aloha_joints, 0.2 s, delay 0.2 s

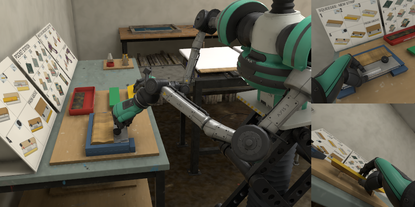R joints 24 90 -87 105 -81 -79 163, 387 -470 49, 89 -9 -44, 44 -5 90, 5, tips 15 36 124, 24 56 126, 7 56 125, -10 40 62, -21 39 56. L joints 40 6 -52 93 17 -69 60, 499 -134 65, -2 -42 -91, -99 10 -2, 1, tips 15 -35 125, 16 -57 126, 6 -45 65, -10 -43 57, -21 -41 52. Torso joints 324. Base. Camera 624 832 559, -22 -89 -40, -97 25 -1
[0.704, 0.107, -0.914, 1.621, 0.303, -1.202, 1.045, 0.01, 0.015, -0.035, 0.125, 0.016, -0.057, 0.126, 0.006, -0.045, 0.065, -0.010, -0.043, 0.057, -0.021, -0.041, 0.052, 0.413, 1.576, -1.524, 1.826, -1.412, -1.386, 2.851, 0.05, 0.015, 0.036, 0.124, 0.024, 0.056, 0.126, 0.007, 0.056, 0.125, -0.010, 0.040, 0.062, -0.021, 0.039, 0.056, 0.324, 0.000, 0.000, 0.000]

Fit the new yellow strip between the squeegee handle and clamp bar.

[0.705, 0.107, -0.913, 1.620, 0.304, -1.203, 1.045, 0.00, 0.017, -0.043, 0.122, 0.017, -0.051, 0.124, 0.006, -0.045, 0.065, -0.010, -0.043, 0.057, -0.021, -0.041, 0.053, 0.423, 1.598, -1.497, 2.012, -1.374, -1.399, 2.681, 0.00, 0.017, 0.048, 0.119, 0.022, 0.048, 0.123, 0.006, 0.051, 0.122, -0.010, 0.041, 0.057, -0.021, 0.040, 0.052, 0.324, 0.000, 0.000, 0.000]
